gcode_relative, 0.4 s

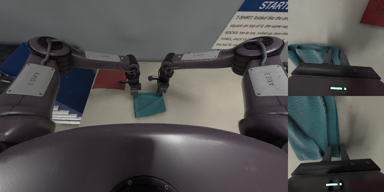R 468 -112 17, -12 10 -99, 99 3 -12, 26. L 452 61 16, -13 -3 -99, 99 2 -13, 24. Base. Head 0 63. Camera 119 0 657, 45 0 -89, 0 -100 0

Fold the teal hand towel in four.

T1 G91 G1 X-5.2 Y0.0 Z-0.3 A0.0 B0.1 C0.0 S15.0
T2 G91 G1 X-6.4 Y-0.8 Z-0.3 A-0.1 B-0.2 C0.0 S9.9
